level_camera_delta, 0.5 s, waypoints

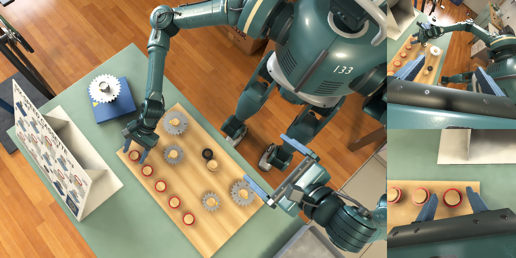R -199 1046 258, -38 75 -54, -83 -1 56, 62. L 174 635 147, -49 53 70, 66 -30 69, 110. Base. Camera 1084, 2 95 32, 100 -2 0

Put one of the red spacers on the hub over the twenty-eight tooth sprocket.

R500502500500500500469 L500500500
